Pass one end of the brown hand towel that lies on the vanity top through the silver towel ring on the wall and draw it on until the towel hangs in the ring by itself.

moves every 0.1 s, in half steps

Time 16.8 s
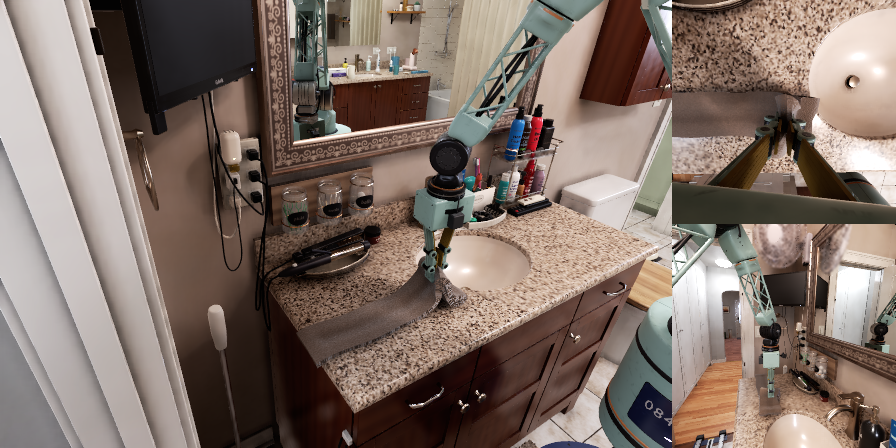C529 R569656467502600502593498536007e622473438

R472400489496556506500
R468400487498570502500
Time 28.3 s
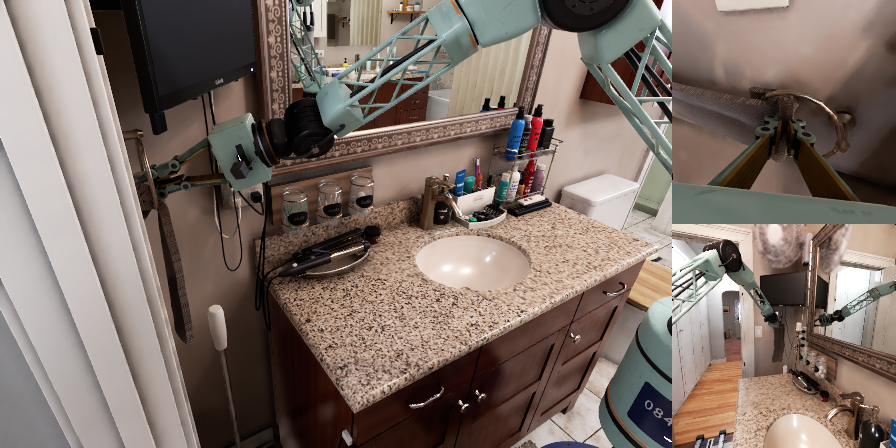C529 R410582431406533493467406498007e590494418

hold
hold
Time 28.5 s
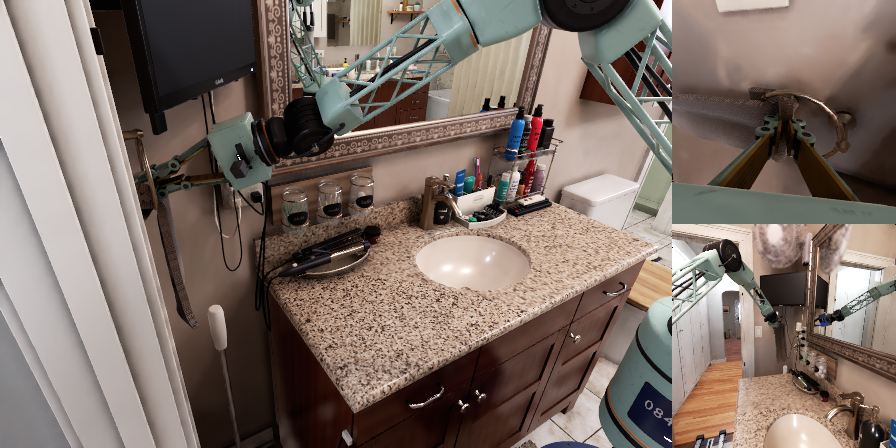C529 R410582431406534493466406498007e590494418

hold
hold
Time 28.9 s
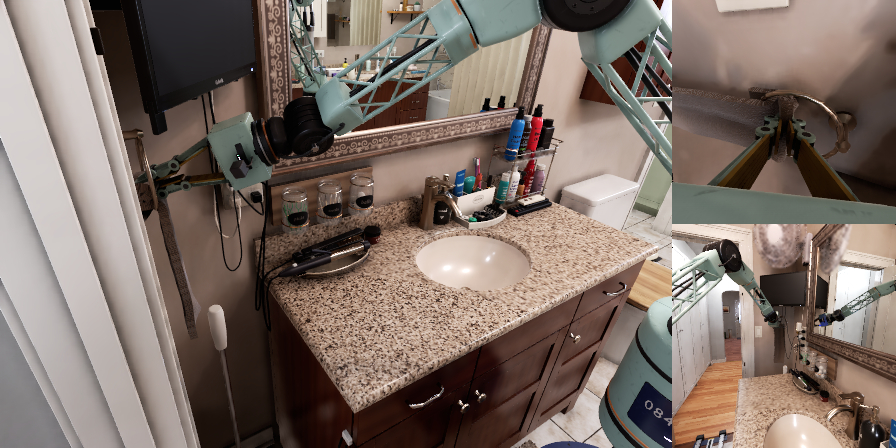C529 R410582431406534493466406498007e590494418

hold
hold
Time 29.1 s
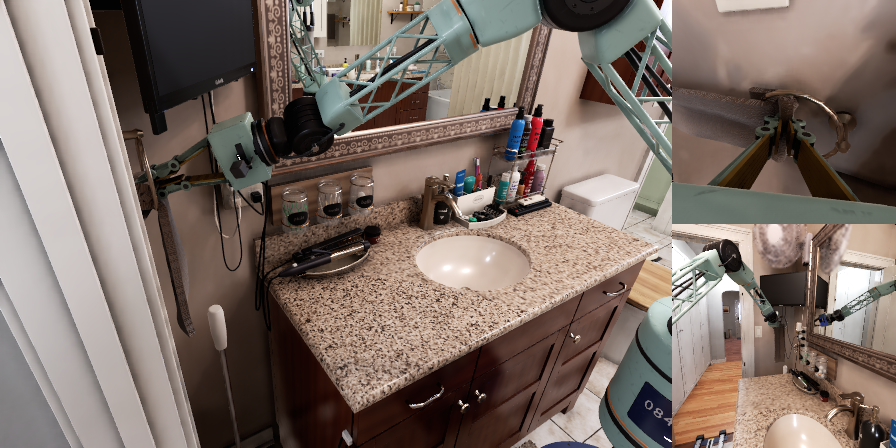C529 R410582431406534493466406498007e590494418

hold
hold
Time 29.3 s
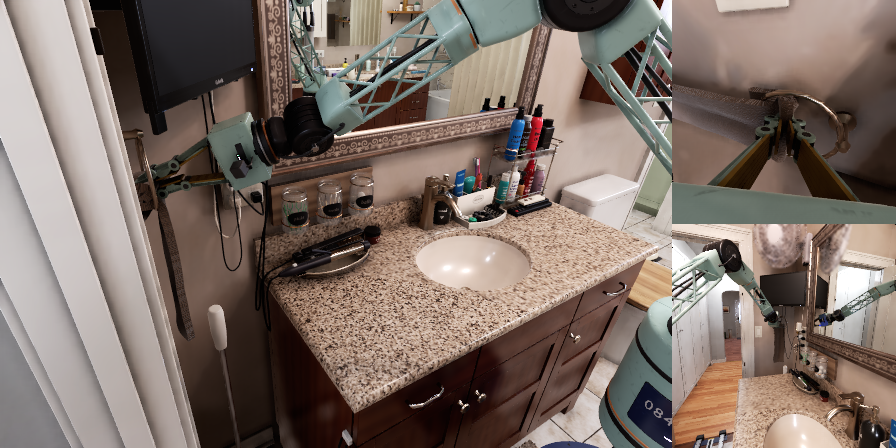C529 R410582431406534493466406498007e590494418

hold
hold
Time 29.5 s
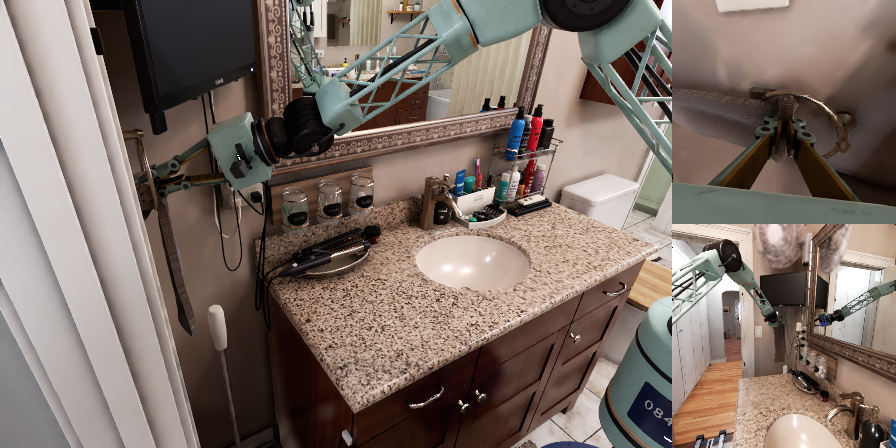C529 R410582431406534493466406498007e590494418

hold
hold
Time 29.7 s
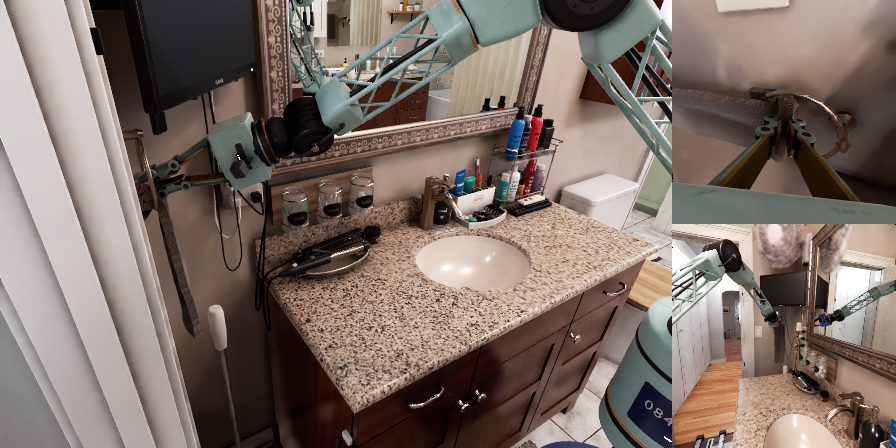C529 R410582431406534493466406498007e590494418

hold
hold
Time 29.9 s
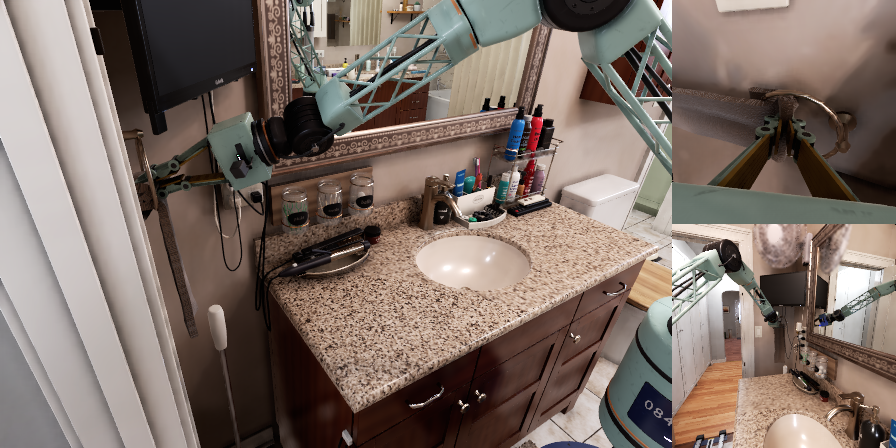C529 R410582431406534493466406498007e590494418

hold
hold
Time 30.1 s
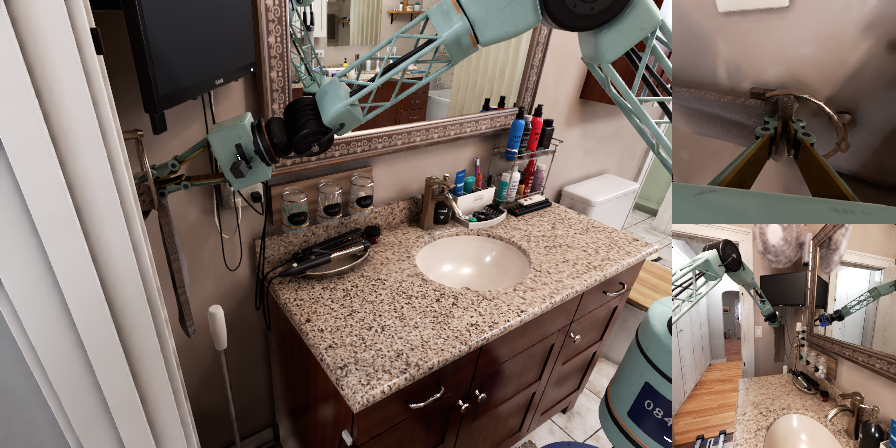C529 R410582431406534493466406498007e590494418

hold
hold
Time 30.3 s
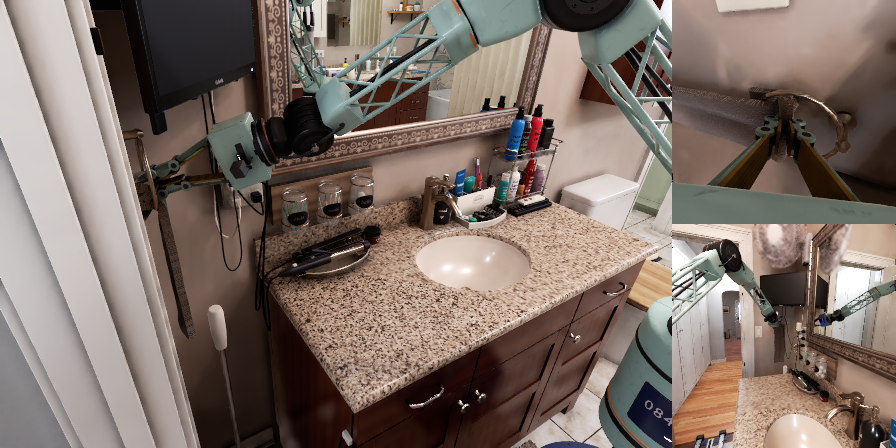C529 R410582431406534493466406498007e590494418

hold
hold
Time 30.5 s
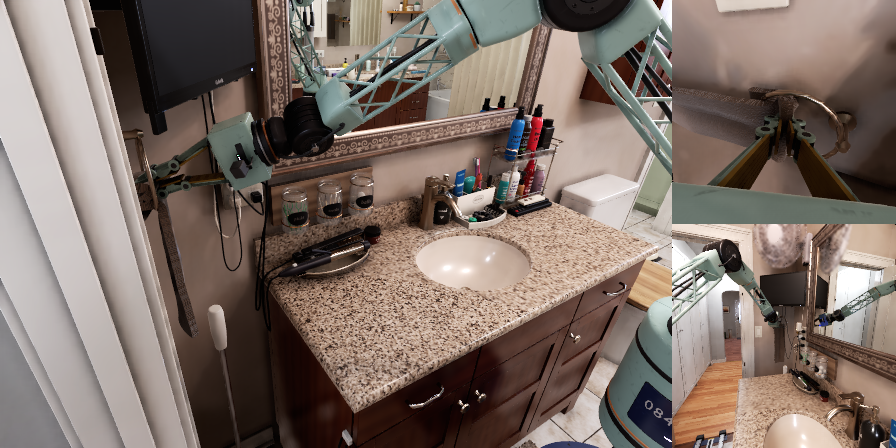C529 R410582431406534493466406498007e590494418

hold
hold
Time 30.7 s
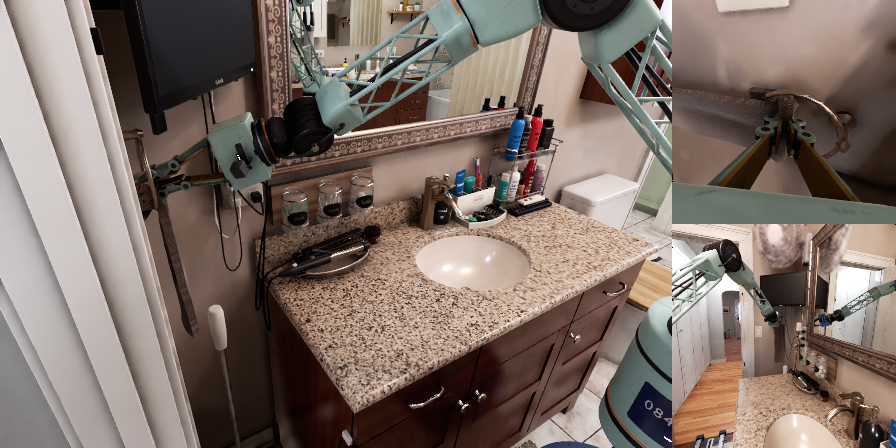C529 R410582431406534493466406498007e590494418

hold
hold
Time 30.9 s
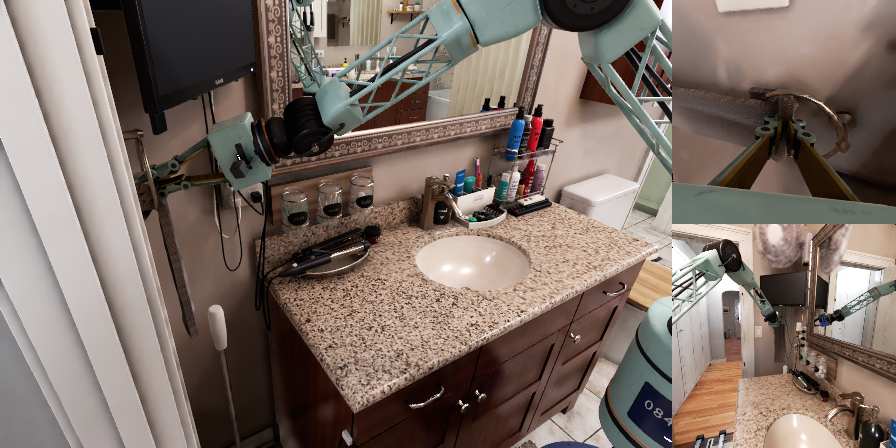C529 R410582431406534493466406498007e590494418

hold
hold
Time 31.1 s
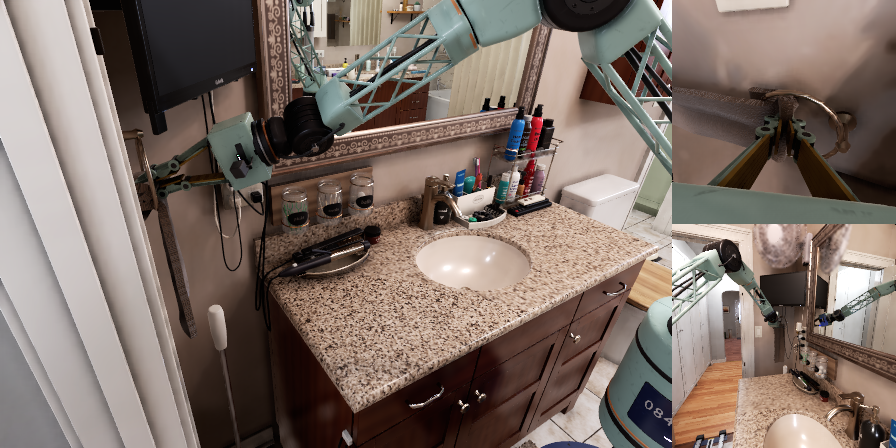C529 R410582431406534493466406498007e590494418

R500500500500500500517
hold
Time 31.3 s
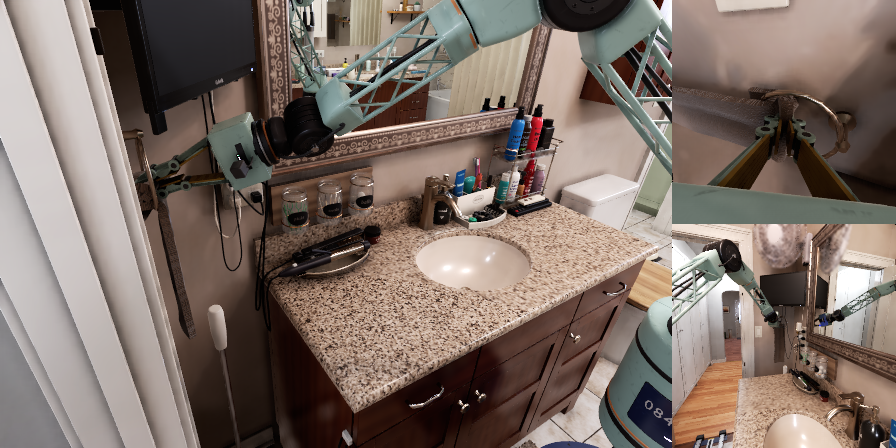C529 R410582431406533493467406497012e590494418

hold
hold
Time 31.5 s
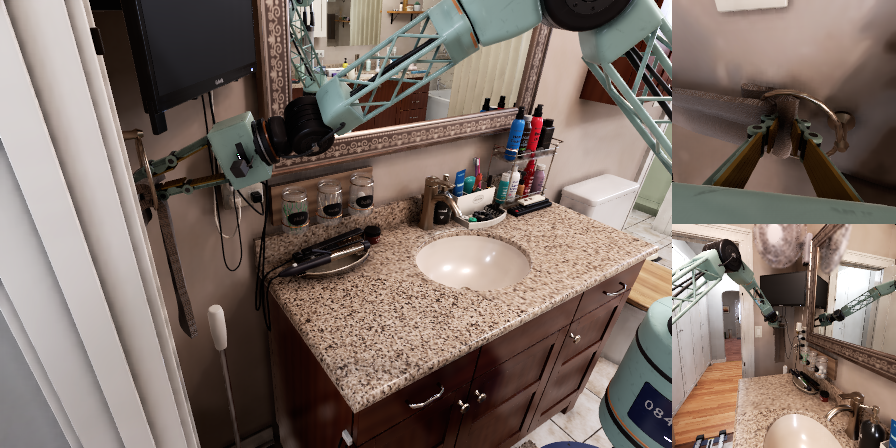C529 R410581431406534493467406497023e590494418

hold
R498498500
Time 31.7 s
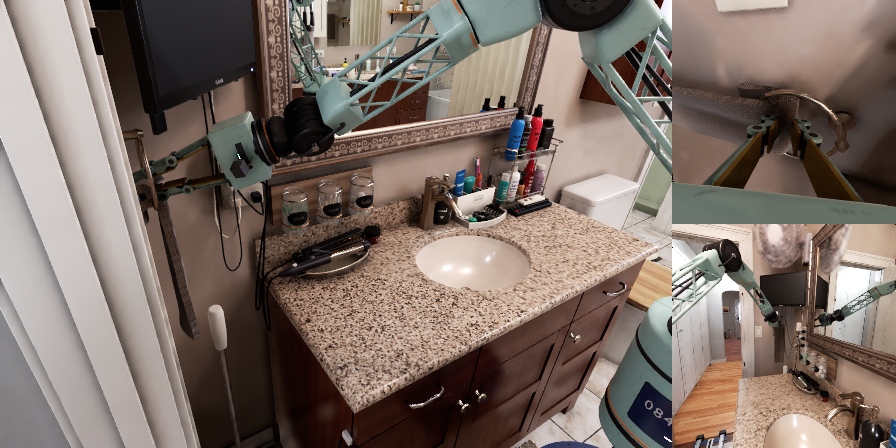C529 R410581431406534493466406497023e590494418

R496494500500500498509
R496492500
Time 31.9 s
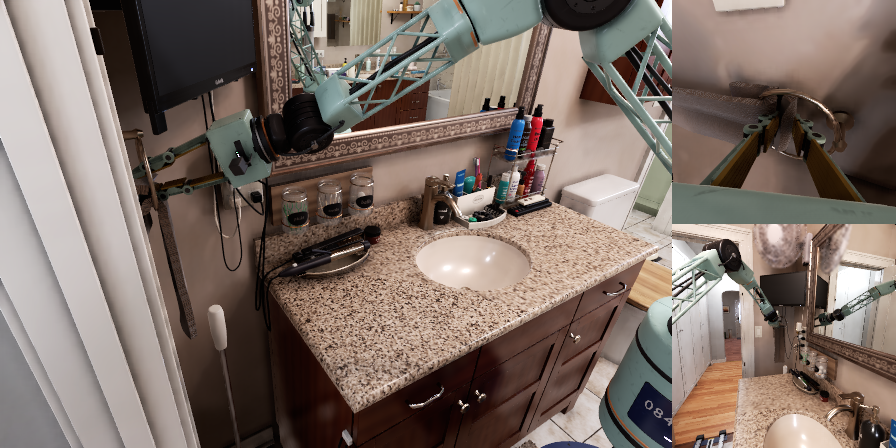C529 R410580431406534493466406497032e590494418

R496492498500500500511
R496494498
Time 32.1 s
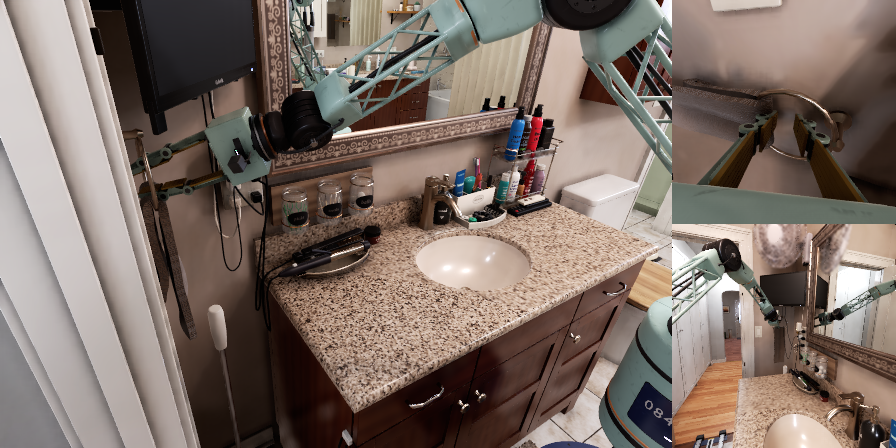C529 R409579431406534493466406498043e590494418

hold
R498500500
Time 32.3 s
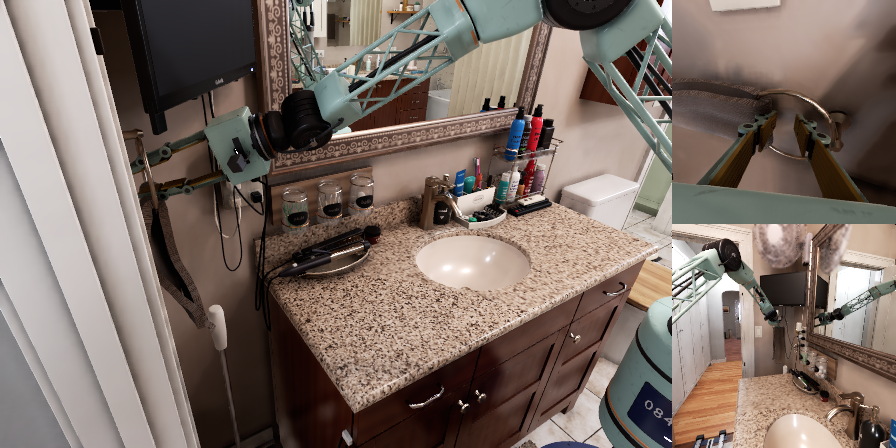C529 R409579431406534493466406497043e590494418

hold
hold
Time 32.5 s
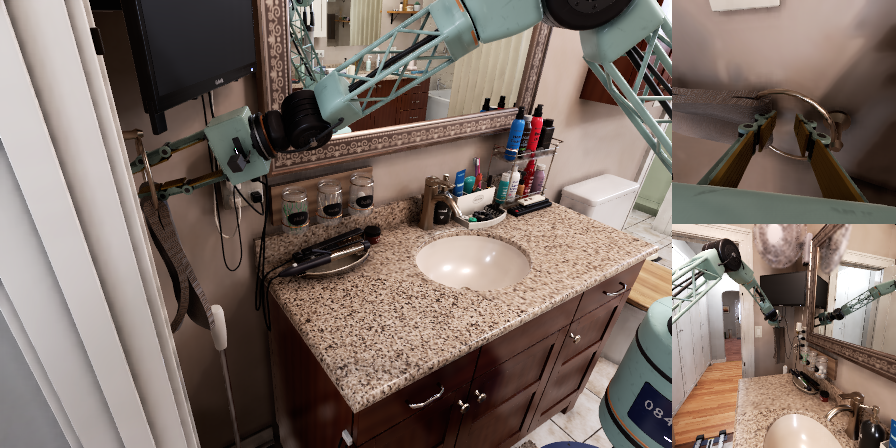C529 R409579431406534493466406497043e590494418

hold
hold
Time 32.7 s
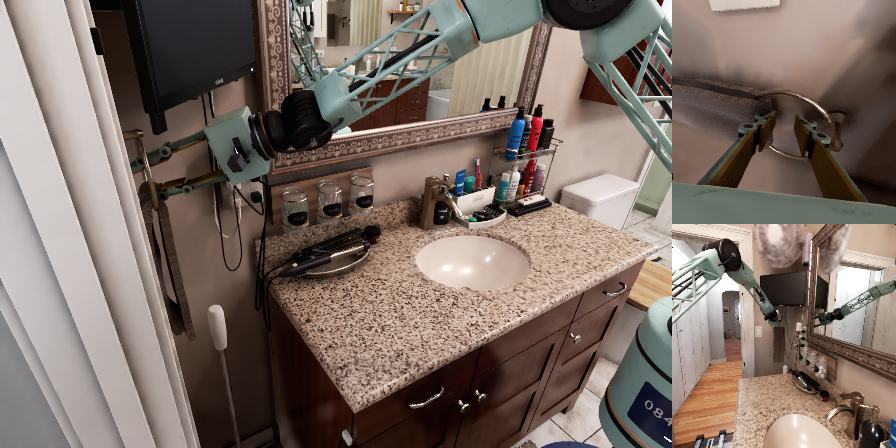C529 R409579431406534493466406497043e590494418

hold
hold
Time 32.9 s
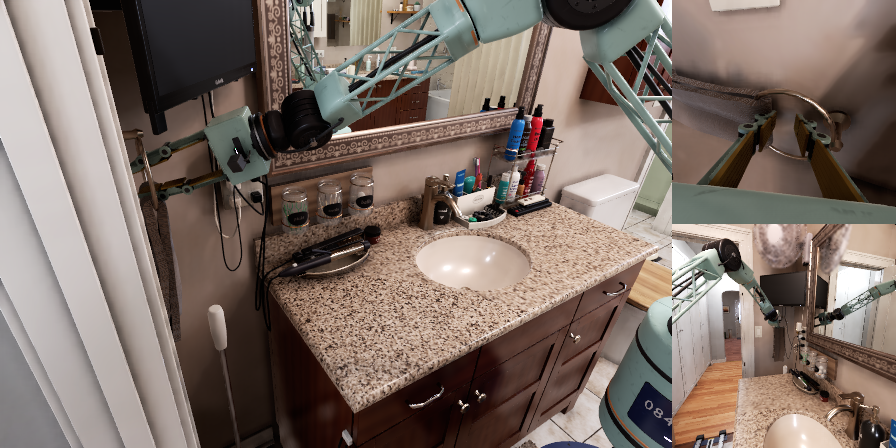C529 R409579431406534493466406498043e590494418

hold
hold
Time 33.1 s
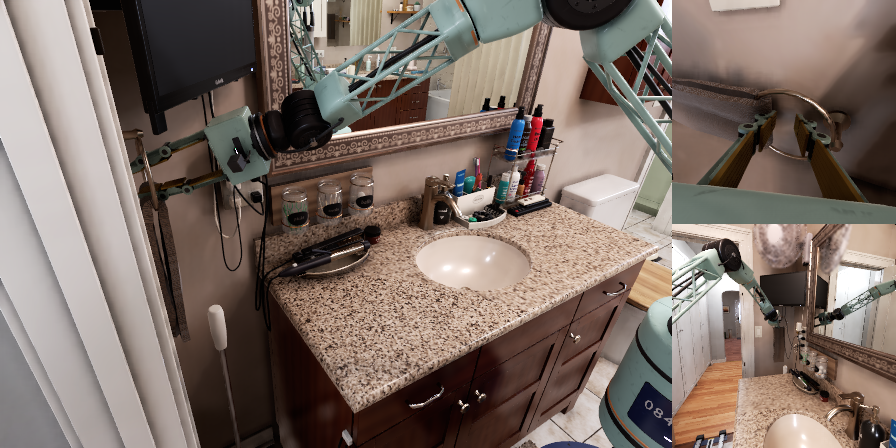C529 R409579431406534493466406498043e590494418

hold
hold
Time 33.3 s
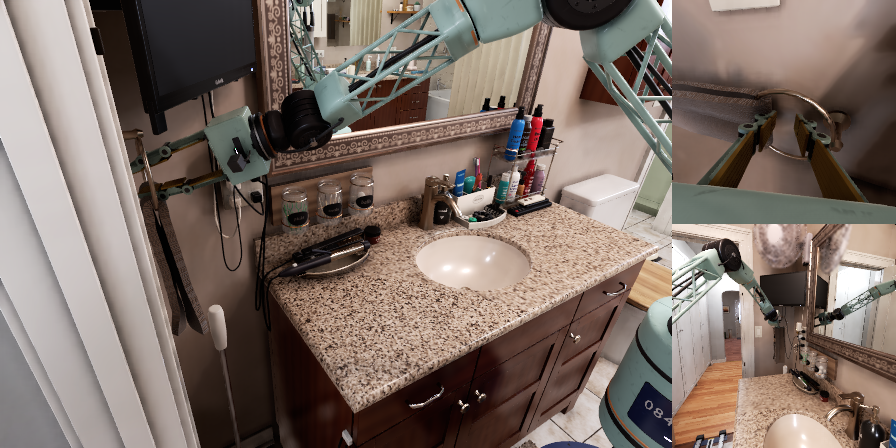C529 R409579431406534493466406498043e590494418

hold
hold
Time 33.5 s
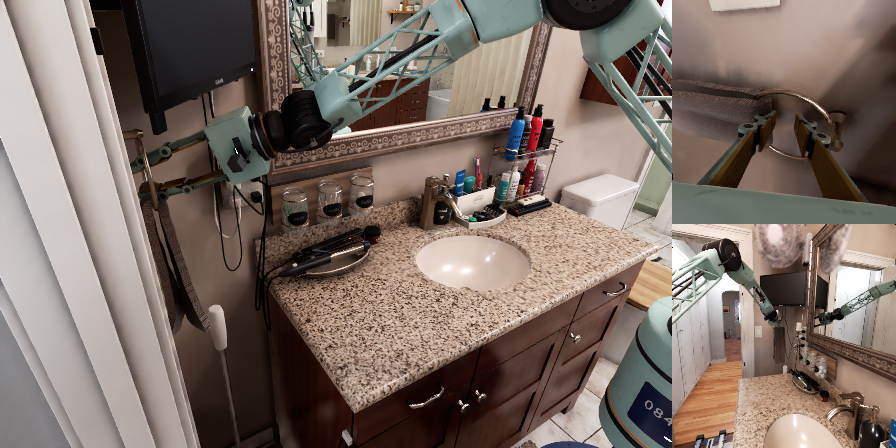C529 R409579431406534493466406498043e590494418

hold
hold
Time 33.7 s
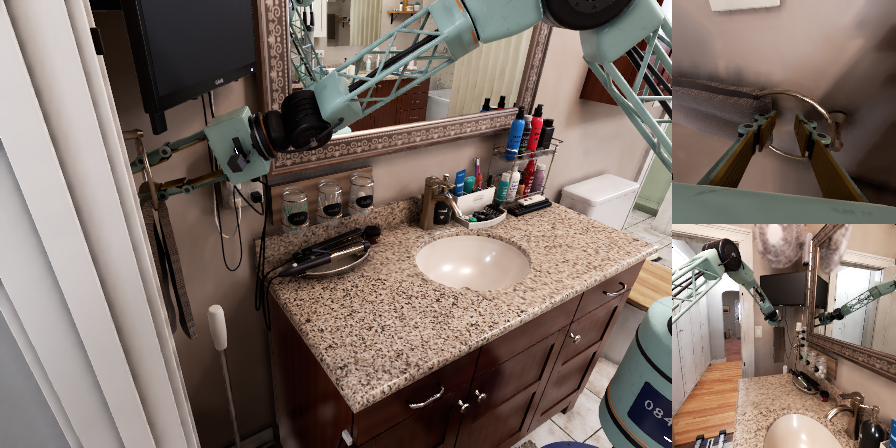C529 R409579431406534493466406498043e590494418

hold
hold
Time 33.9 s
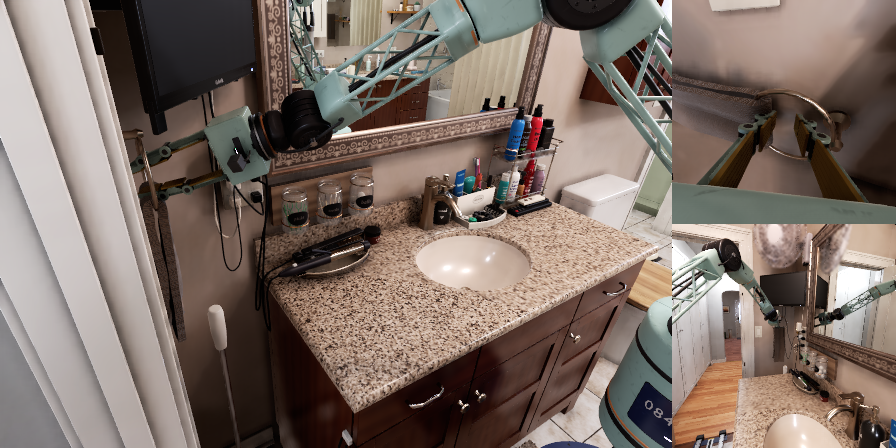C529 R409579431406534493466406498043e590494418

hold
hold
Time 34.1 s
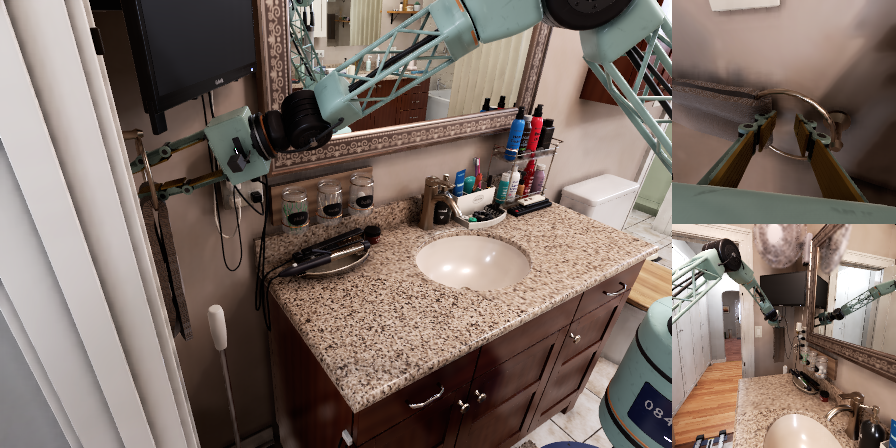C529 R409579431406534493466406498043e590494418

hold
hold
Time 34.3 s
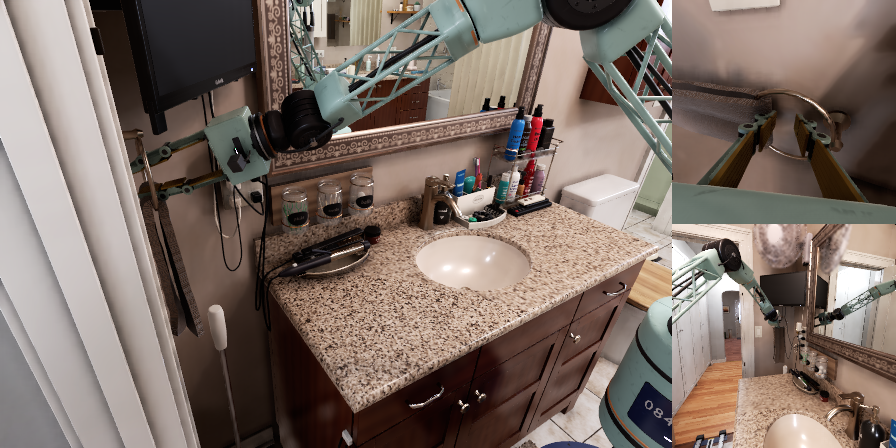C529 R409579431406534493466406498043e590494418

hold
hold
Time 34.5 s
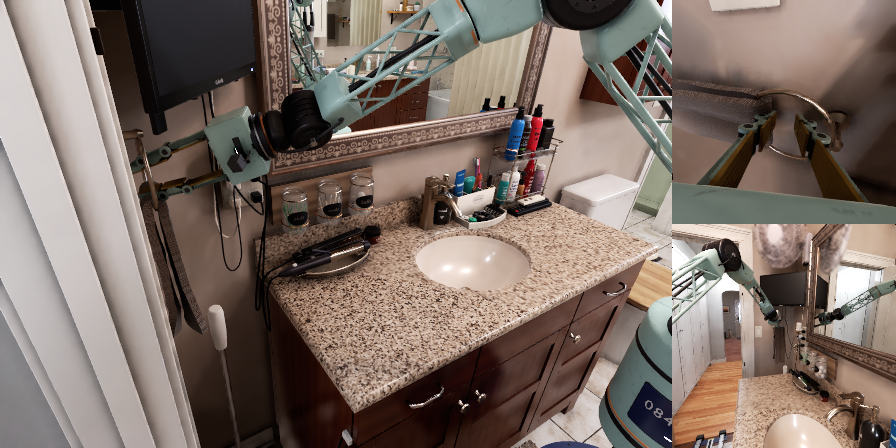C529 R409579431406534493466406498043e590494418

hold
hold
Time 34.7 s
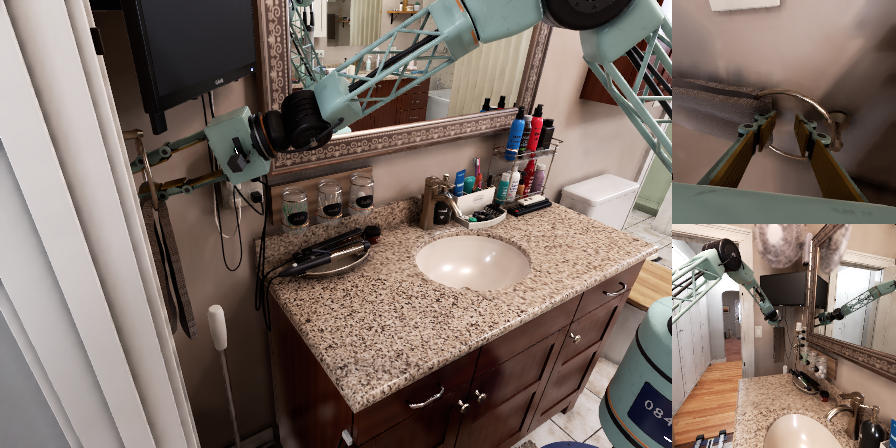C529 R409579431406534493466406498043e590494418

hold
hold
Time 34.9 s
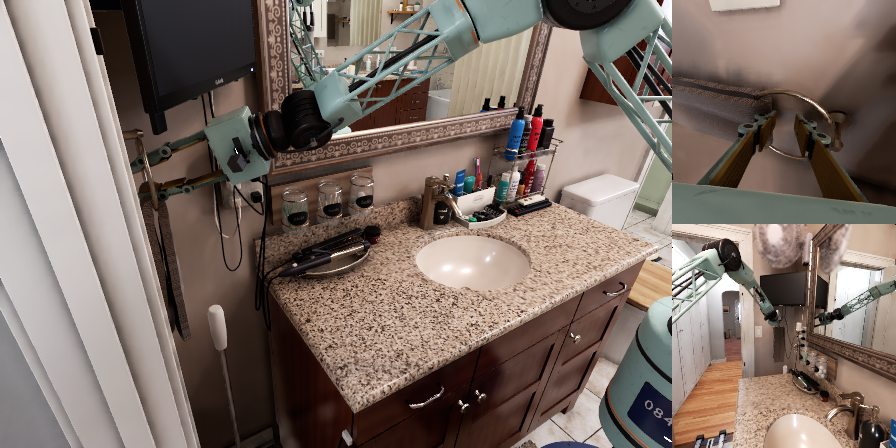C529 R409579431406534493466406498043e590494418

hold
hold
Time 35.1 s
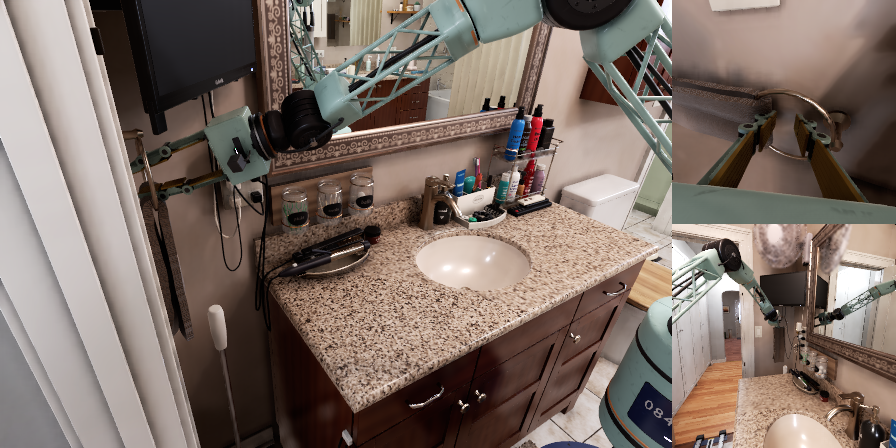C529 R409579431406534493466406498043e590494418

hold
R502488500
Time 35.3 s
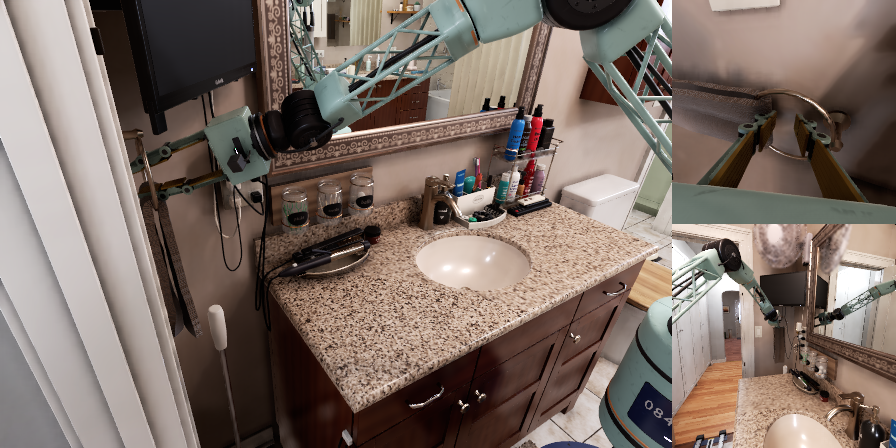C529 R409579431406534493466406498043e590494418

R508476500
R530470501
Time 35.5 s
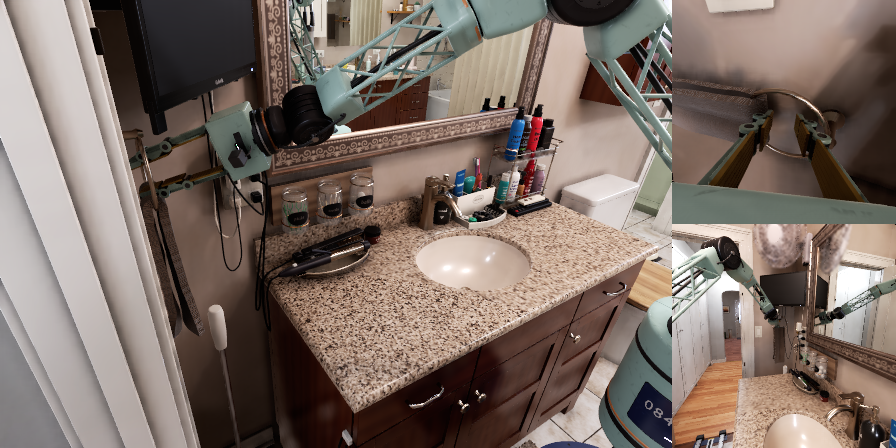C529 R410577431406534493466406497044e591492418

R554472505500500500526
R572476506
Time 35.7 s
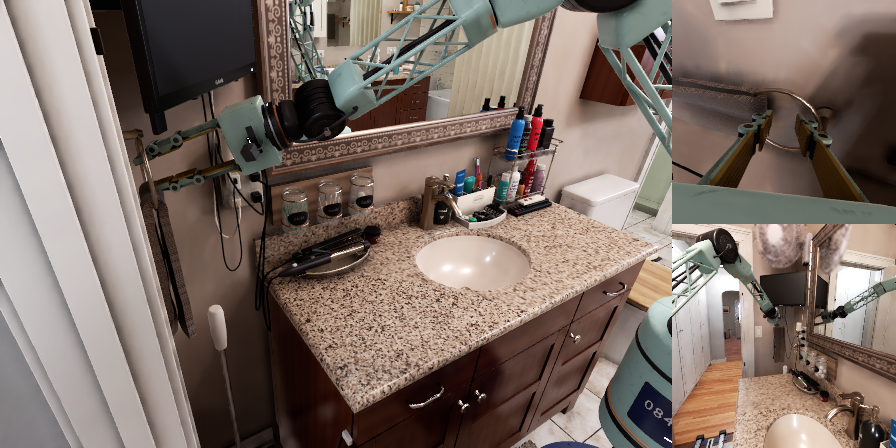C529 R417573431406533493467406497052e596488418

R578480504
R588492498500498502500
